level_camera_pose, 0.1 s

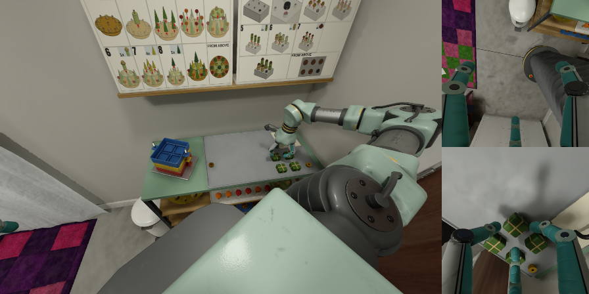R 290 569 477, 0 100 0, 91 0 41, 56, tips 0 -36 147, 31 18 146, -31 18 147. L -441 297 7, 0 100 0, 64 0 77, 142, tips 0 82 147, 71 -41 147, -71 -41 147. Base. Head -39 48. Camera 634, 0 74 67, 100 0 0
R573642369500600500591500541056t500500500i500500500m500500500 L390574252500600500564500577142t500500500i500500500m500500500 B500500500 E500500

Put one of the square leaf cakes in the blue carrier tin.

R573648369500600500591500541056t500501500i500500501
